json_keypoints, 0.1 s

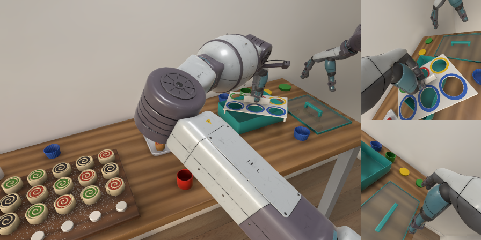R 761 -461 117, 1 0 -100, 100 0 1, 119, tips 21 -14 152, 30 130 154, 6 130 155. L 774 -136 136, -2 0 -100, -69 72 1, 0, tips 21 -47 153, 29 -67 155, 6 -68 154. Camera 103 528 676, 73 -36 -58, -47 -88 -5
{"right": {"points": [759.7, -460.8, 237.1, 691.3, -461.0, 116.4, 830.3, -460.7, 117.7], "thumb": [21.3, -13.6, 151.9], "index": [29.9, 129.6, 153.6], "middle": [5.7, 130.3, 154.5]}, "left": {"points": [776.2, -135.4, 255.9, 766.8, -128.4, 136.1, 780.9, -143.1, 135.8], "thumb": [21.3, -46.9, 152.6], "index": [29.1, -67.3, 154.7], "middle": [5.9, -68.1, 154.1]}}

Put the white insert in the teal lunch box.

{"right": {"points": [759.5, -461.0, 237.1, 691.2, -461.1, 116.4, 830.2, -460.8, 117.7], "thumb": [21.2, -13.5, 151.9], "index": [30.0, 129.5, 153.6]}, "left": {"points": [788.7, -143.9, 254.6, 779.0, -138.6, 134.7, 796.0, -149.0, 134.5], "thumb": [24.3, -68.6, 144.6], "index": [28.8, -52.1, 148.2], "middle": [6.3, -60.9, 150.9]}}
